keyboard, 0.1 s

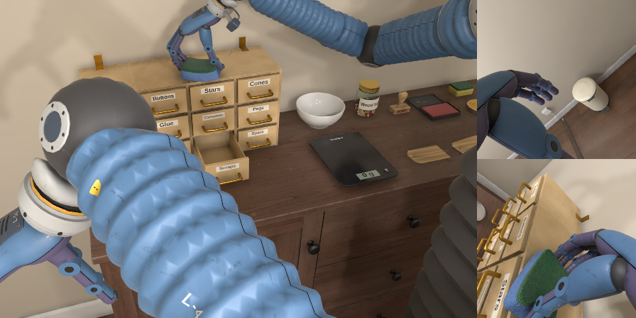R -97 481 1034, 2 99 16, -100 1 9, 85, tips 15 -10 141, 23 91 142, 6 90 142, -10 85 138. L -206 404 273, 0 100 0, 95 0 30, 116, tips 15 27 139, 23 -111 142, 6 -111 142, -10 -112 137. Camera 753, 0 60 80, 100 0 0

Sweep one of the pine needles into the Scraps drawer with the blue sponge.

R> d4 r1 s9 x4
